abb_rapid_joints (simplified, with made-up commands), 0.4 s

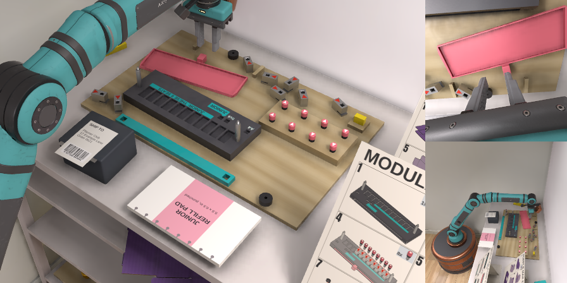R joints 1 33 61 0 87 -5, 972 -22 903, 0 0 -100, -7 100 0, 32. Camera -61 -721 1820, 59 39 -71, 55 -84 -1
MoveAbsJ [1.3,32.5,60.6,-0.2,86.7,-5.3], v10, fine, tool0;
g_MoveTo 31.5;

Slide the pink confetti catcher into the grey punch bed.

MoveAbsJ [-0.1,33.2,61.0,0.3,85.6,-6.4], v80, fine, tool0;
